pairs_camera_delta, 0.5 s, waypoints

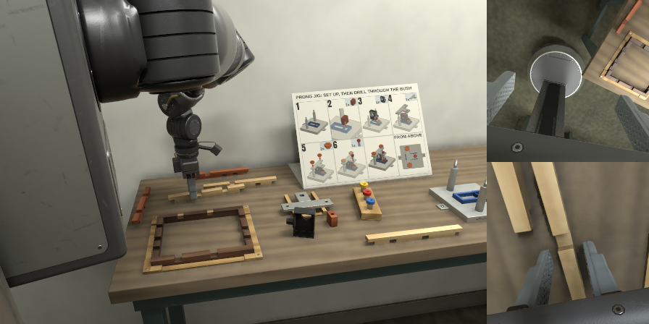R -152 90 1048, 5 91 40, 24 38 -89, 34. L -461 -209 632, 5 91 41, 93 -19 32, 110. Base. Camera 525, -5 -91 -41

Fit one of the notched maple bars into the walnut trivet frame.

R: position x=+1 y=+6 z=+3 rotation rx=+0.1 ry=+0.0 rz=+0.0 | L: position x=+0 y=+0 z=+0 | base forward=+0 left=+0 turn_left=+0.0
